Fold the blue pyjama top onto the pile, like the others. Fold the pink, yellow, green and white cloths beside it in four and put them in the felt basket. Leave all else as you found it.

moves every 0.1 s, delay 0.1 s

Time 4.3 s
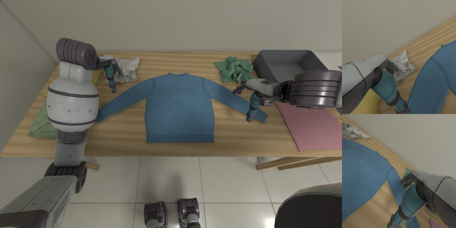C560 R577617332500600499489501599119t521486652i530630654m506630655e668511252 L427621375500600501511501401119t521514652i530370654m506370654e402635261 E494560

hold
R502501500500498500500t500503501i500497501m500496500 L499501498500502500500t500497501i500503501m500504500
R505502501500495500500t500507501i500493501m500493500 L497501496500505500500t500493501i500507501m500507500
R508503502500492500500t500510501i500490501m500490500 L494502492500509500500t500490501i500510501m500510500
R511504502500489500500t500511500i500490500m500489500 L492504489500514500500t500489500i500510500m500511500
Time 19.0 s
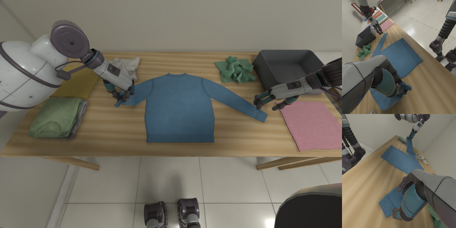C560 R616634340500600500401500515056t521519653i530596654m506596654e644482285 L448612337478597502403478499000t520454654i528436655m506439654e351580268 E494560

L530496498500501503500
L530499497500501503500
L530499498500502503500
L530501498500502503500
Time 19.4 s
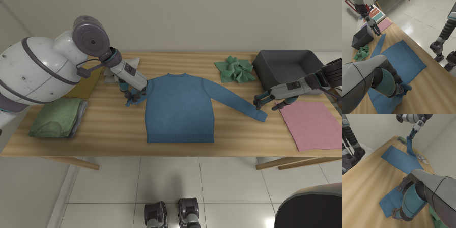C560 R616634340500600500401500515056t521519653i530596654m506596654e644483285 L460610336473596502404473501000t520454654i528436655m506439654e359582279 E494560

L531502498500501502500
L530502499501501503500
L530504498501502503500
L529507498500502503500
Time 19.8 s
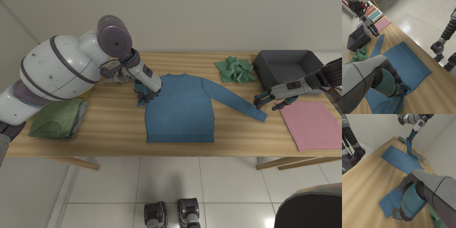C560 R616634340500600500401500515056t521519653i530596654m506596654e644483285 L473611335469595503405469503000t520454654i528436655m506439654e369584289 E494560

L529509498500502503500
L528510498500502503500
L528511498500502503500
L527513498500501503500
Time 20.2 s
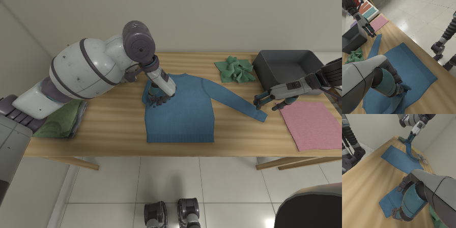C560 R616634340500600500401500515056t521519653i530596654m506596654e644483285 L485615335464593504407464506000t520454654i528436655m506439654e380587298 E494560

L526516498501501503500
L525518498501502503500e522505513
L523520498500503503500
L520521499500502504500
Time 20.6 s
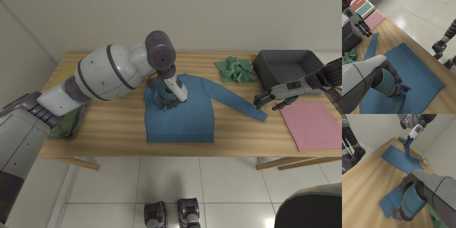C560 R616634340500600500401500515056t521519653i530596654m506596654e644482285 L496622334460591505409459508000t520454654i528436655m506439654e390589304 E494560

L518523499501502504500
L516525499501502503500
L512527498500502503500
L509527499500502504500
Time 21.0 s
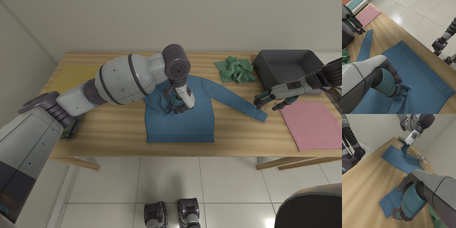C560 R616634340500600500401500515056t521519653i530596654m506596654e644482285 L503632333455589506412454511000t520454654i528436655m506439654e399593307 E494560

L505523499500502503500
L503517500501502502500
L501509500
L500503500500500500500
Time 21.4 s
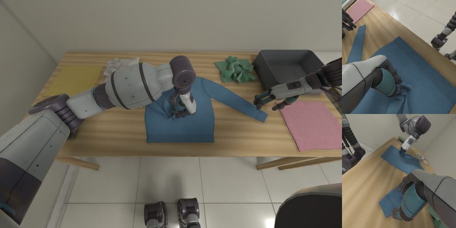C560 R616634340500600500401500515056t521519653i530596654m506596654e644482285 L505641333451587508414450513000t520454654i528436655m506439654e403596307 E494560

hold
hold
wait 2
L501499499t505468487i501522491m500508496
L501498499t504481493i501510496m500498499
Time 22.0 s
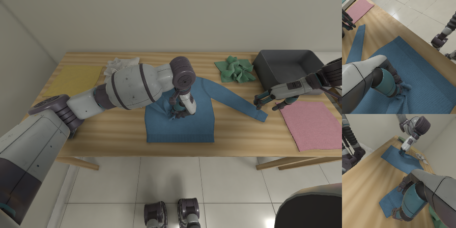C560 R616634340500600500401500515056t521519653i530596654m506596654e644482285 L505641333451587507414450513000t520454654i528436655m506439654e403596307 E494560

L502498500t502506499i502486501m500484501
L502498500t502523500i502473501m500470501
L502497500t502529500i501467499
L501497500t500523500i501477498m500485500
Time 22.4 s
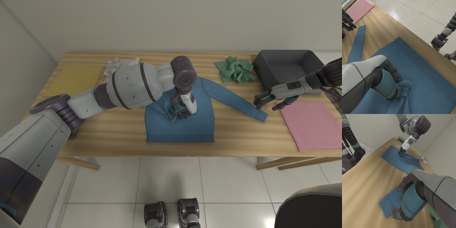C560 R616634340500600500401500515056t521519653i530596654m506596654e644482285 L506640333451587507414450513026t521466654i529420656m506419655e404596307 E494560

L501498499t500509499m500490500
L502498499
L502497500
L502497500
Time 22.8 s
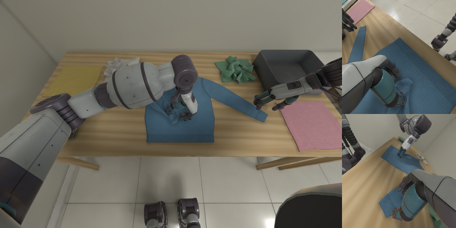C560 R616633340500600500401500515056t521519653i530596654m506596654e644482285 L507639333451587507414450513056t522481653i530404654m505405655e404596308 E494560

L502498500
L501498500
hold
hold
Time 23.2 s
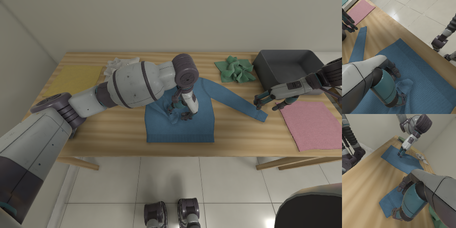C560 R616634340500600500401500515056t521519653i530596654m506596654e644482285 L507638333451587507414450513057t522481653i530403654m505404655e405596308 E494560

hold
L504491499500499498500
L507482499500498494500
L507474499500498490500
L504471500500497488500
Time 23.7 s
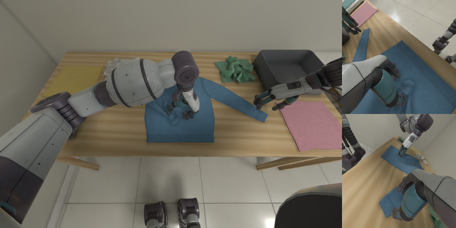C560 R616634340500600500401500515056t521519653i530596654m506596654e644482284 L509634333454589507412454511057t522481653i530403654m505404655e405595308 E494560

L498475502500496489500
L490482505499497491500
L479487511499498492500
L470489517499498493500
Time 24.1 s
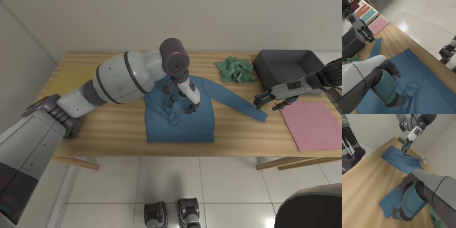C560 R616634340500600500401500515056t521519653i530596654m506596654e644483285 L509624333468595505406468508057t522481653i530403654m505404655e398595305 E494560

L461491521499498493500
L456492524499498493500
L454494526499497494500e464490478
L455496526500497494500
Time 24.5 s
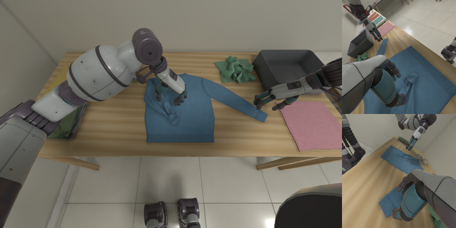C560 R616634340500600500401500515056t521519653i530596654m506596654e644482284 L494620342479598503402479505057t522481653i530403654m505404655e384593297 E494560

L458498526500498494500
L462500524499499495500
L465499524499499496500
L466500524500499496500
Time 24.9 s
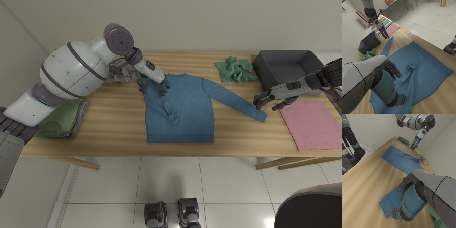C560 R616634340500600500401500515056t521519653i530596654m506596654e645483285 L476619353488599502401488502057t522481653i530403654m505404655e373591289 E494560

L467501525500498496500
L467502526499498496500
L468502527499499496500
L469502526500499496500
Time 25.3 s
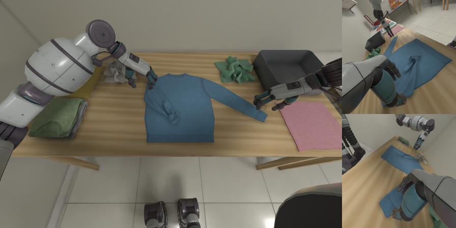C560 R616634340500600500401500515056t521519653i530596654m506596654e644483285 L462619363494600500400494500057t522481653i530403654m505404655e368590285 E494560

L475502521500499497500
L482502515500499498500
L491501509
L497500503
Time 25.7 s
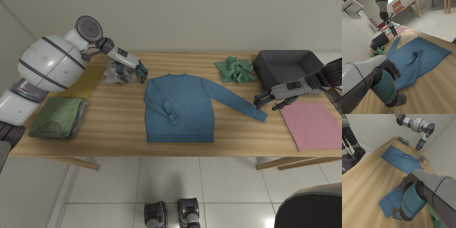C560 R616634340500600500401500515056t521519653i530596654m506596654e644483285 L451620372500600500400500499057t522481653i530403654m505404655e367589284 E494560

hold
hold
R500500499500502500500t500503500i500497500m500497500
R500500499500504500500t500505500i500495500m500495500
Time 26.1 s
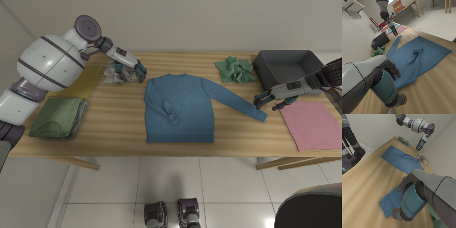C560 R616634340500600500401500515056t521519653i530596654m506596654e644483285 L451620373500600500400500499057t522481653i530403654m505404655e367589284 E494560

R500501499500507500500m500495500
R499501498500509500500t500504500i500495500m500495500
R499502498500510500500t500503500
R499503498501510500500t500503500
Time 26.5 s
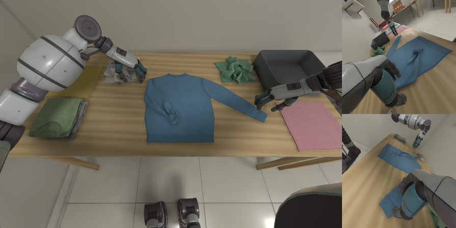C560 R616634339500600500403500524046t522524653i530591654m506591654e646483282 L451620373500600500400500499057t522481653i530403654m505404655e367589284 E494560

R500504498501510500500t500501500i500499500
R500505498500510500500t500508499i500494499m500497499
R500506499500510500500t500501500i500499500m500499500
R500507499500509500500t500504500i500497500m500498500
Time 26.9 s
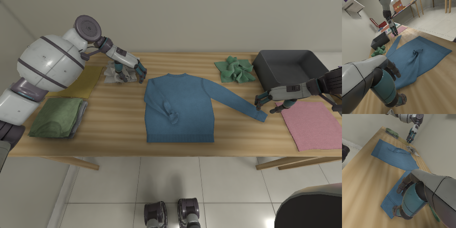C560 R616636338500600500408500539040t522527653i530587654m506588654e649484278 L451620373500600500400500499057t522481653i530403654m505404655e367589284 E494560

R499507499500509500500t500498501i500503501m500501501
R500508499500510500500
R500510500501510500500m500501500
R500511500501509500500i500501500
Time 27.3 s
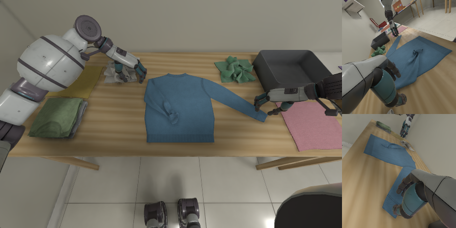C560 R616639338500600499414500551038t522529653i530587655m506588655e652487275 L451620373500600500400500499057t522481653i530403654m505404655e367589284 E494560

R500511500500506500500
R500510500500503500500
R500507500
hold
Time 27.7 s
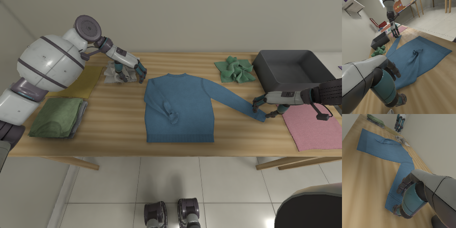C560 R616644338500600500419500559040t522528654i530588655m506588654e656492272 L451620373500600500400500499057t522481653i530403654m505404655e367589284 E494560

hold
hold
R500501500
R500502500
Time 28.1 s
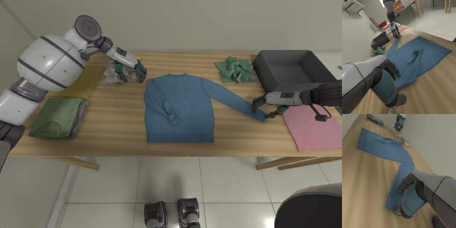C560 R616644338500600500420500559040t522528654i530588655m506588654e656493272 L451620373500600500400500499057t522481653i530403654m505404655e367589284 E494560

R500504500
R500505500
R500504500
R500502500
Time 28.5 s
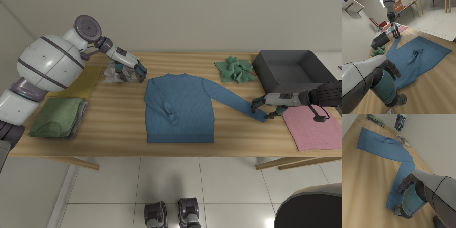C560 R616646338500600500420500559040t522528654i530588655m506588654e657494272 L451620373500600500400500499057t522481653i530403654m505404655e367589284 E494560

hold
hold
R499501501t500504500i500496500m500497500
R498502502t500506500i500494500m500495500
R497501503
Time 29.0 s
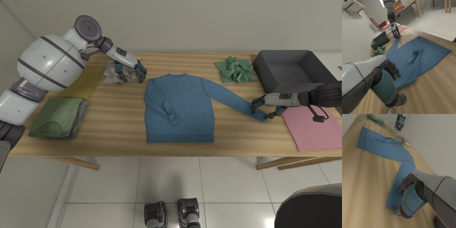C560 R616646338500600500419500559037t522529654i530586655m506587654e657495272 L451620373500600500400500499057t522481653i530403654m505404655e367589284 E494560

R497501503t500506500i500494500m500495500
R497502502t500505500i500494500m500495500
R497502502t500505500i500494500m500495500
R497502502t500506500i500494500m500495500
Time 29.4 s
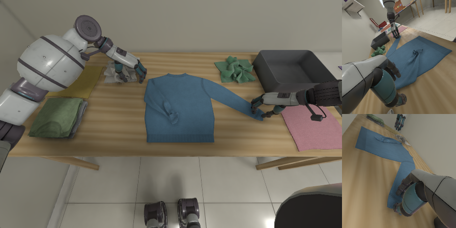C560 R614646339500600500419500559025t521535654i530579655m506580654e656495273 L451620373500600500400500499057t522481653i530403654m505404655e367589284 E494560

R498502502t500506500i500494500m500495500
R498502502t500506499i500493499m500495500
R497502503t500507499i500493499m500495500
R497502503i500494500m500495500
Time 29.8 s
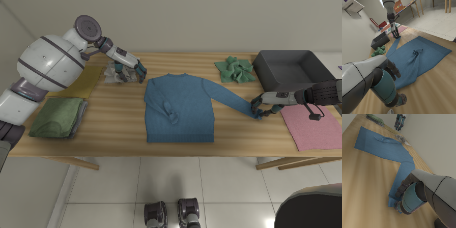C560 R613646340500600500419501559012t521541653i530572655m506574654e656495274 L451620373500600500400500499057t522481653i530403654m505404655e367589284 E494560

R497502502t500504500i500495500m500495500
R497502502t500504500i500495500m500495500
R497502502t500504500i500494500m500495500
R498502502t501506500i500495500m500495500
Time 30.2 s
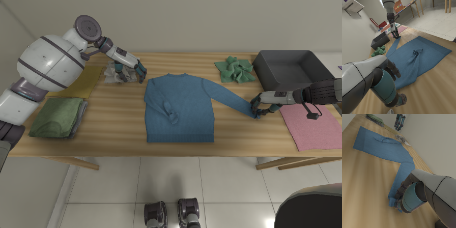C560 R612646341500600500419500559002t521544653i530566655m506568655e656495275 L451620373500600500400500499057t522481653i530403654m505404655e367589285 E494560

R498502502t501502500i500495499m500495500
Rm500494500
Rt501510497i500493498m500498499
Rt502521493i499488495m500496497
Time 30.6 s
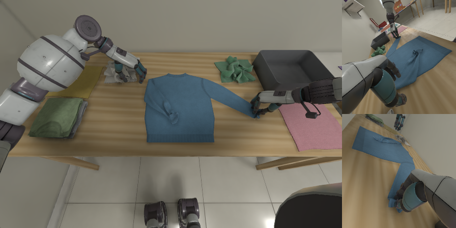C560 R611646342500600500419501559000t521543654i530562655m506563655e655495276 L451620373500600500400500499057t522481653i530403654m505404655e367589284 E494560

Rt504531488i499482492m501493495
Rt504533487i498479491
hold
hold
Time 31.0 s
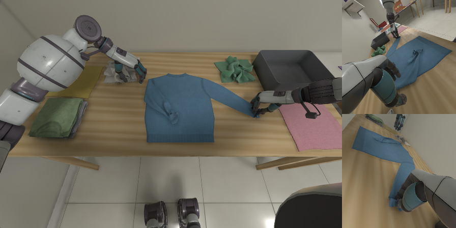C560 R611646341500600500419500559000t520547653i529562655m507562653e655495276 L451620373500600500400500499057t522481653i530403654m505404655e367589284 E494560

Rt505530488
hold
Ri497483492
hold
R499499500500499500500
R499493500500497499500
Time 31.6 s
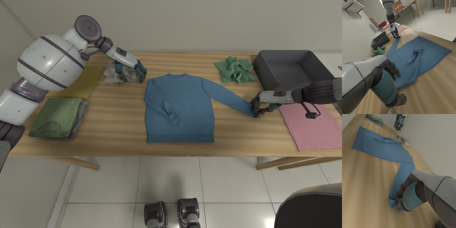C560 R611646341500600500419500559000t520548653i531559654m507563654e656495276 L451620373500600500400500499057t522481653i530403654m505404655e367589284 E494560

R497485500500494497500
R494476500500492496500
R489471500500490496500
R485470499500489496500
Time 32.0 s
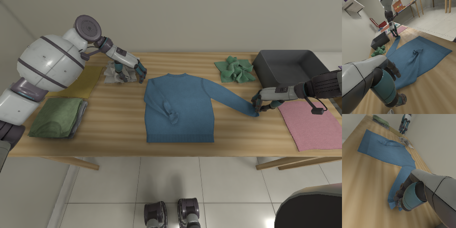C560 R610639341505600501414504551000t519549653i531558653m507563654e651488278 L451620373500600500400500499057t522481653i530403654m505404655e367589284 E494560

R483472497500489495500
R480473498500489495500
R477475498500490496500
R475477497500490496500
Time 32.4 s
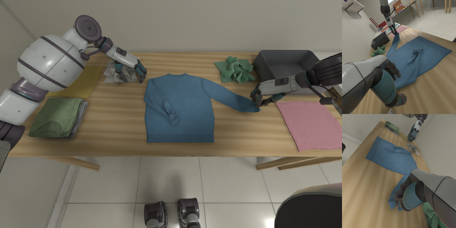C560 R602627340511599503407509537000t519549653i531558653m507563654e640473281 L451620373500600500400500499057t522481653i530403654m505404655e367589284 E494560

R473478497500490496500
R472480497499490496500
R470483496499491497500
R469485496500491497500e480485504
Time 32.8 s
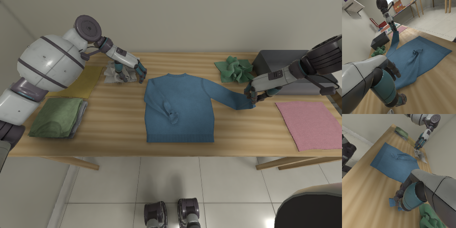C560 R591618339517598505404515523000t519549653i531558653m507563654e628461285 L451620373500600500400500499057t522481653i530403654m505404655e367589284 E494560

R469486497500491497500e484488502
R469488496500491497500e484489504
R468490496500492497500e483490506
R466491496500492497500e482492508
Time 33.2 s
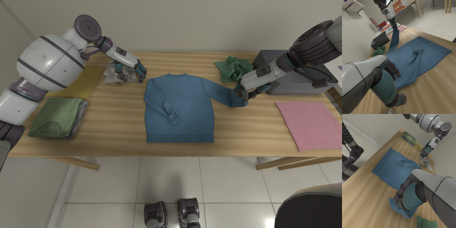C560 R578612337521598508403520510000t519549653i531558653m507563654e619455287 L451620373500600500400500499057t522481653i530403654m505404655e367589284 E494560

R466493497500491497500e484494508
R466495496500491497500e491499508
R467497496500492496500e496504509
R467498496500492497500e498507510
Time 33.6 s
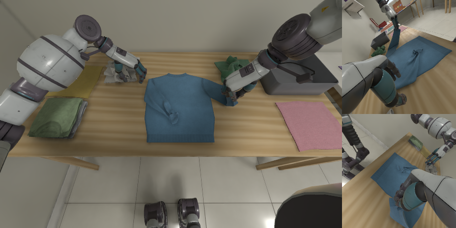C560 R563609336525596511403525498000t519549653i531558653m507563654e613453290 L451620373500600500400500499057t522481653i530403654m505404655e367589284 E494560

R467500496500492497500e498510513
R466501497500492497500e498512515
R466503497500491497500e498514518
R466505496500491497500e498517521
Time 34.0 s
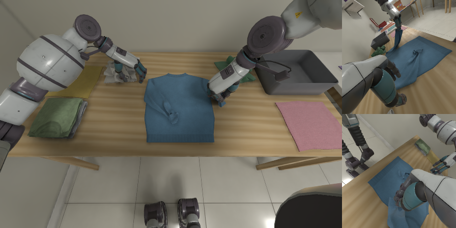C560 R549609334529595514406530486000t519549653i531558653m507563654e610455296 L451620373499600500400499499057t522481653i530403654m505404655e367589284 E494560

R467507496501491497500e499520522
R468509496501491497500e497524524
R468511496500491497500e497527526
R468513496500491497500e496532528
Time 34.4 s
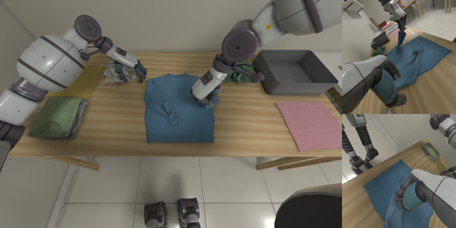C560 R535612333532593519410536474000t519549653i531558653m507563654e607463306 L451620373499600500400499499057t522481653i530403654m505404655e367589284 E494560

R469516496500490497500e496537530
R471518496500490496500e495542531
R473520497501490496500e495545530
R476523497501489496500e496548528
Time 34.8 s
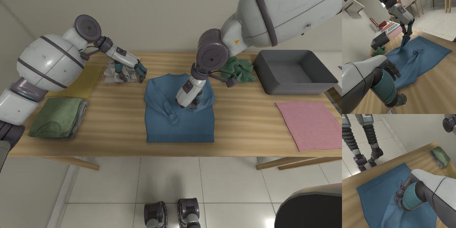C560 R522619331534591523418541461000t519549653i531558653m507563654e605478319 L451620373499600500400499499057t522481653i530403654m505404655e367589284 E494560

R478525497500489497500e496552526 Le498498500
R481526497500489497500e497556523
R485527497501489496500e496556520
R490529498501489496500e497556516 L500501500500500499500e500500500
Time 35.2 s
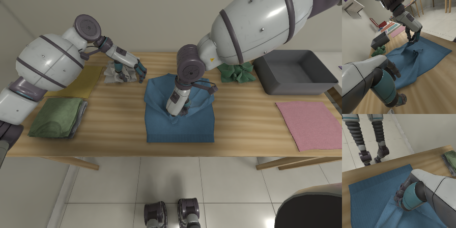C560 R513630330535589529428546448000t519549653i531558653m507563654e602500330 L451620373499600500400499499057t522481653i530403654m505404655e367588284 E494560

R493527498500490496500e498549511 L500500500e500501499
R496521499500493497500e499537507
R498514499501495498500e498523504
Re501512501
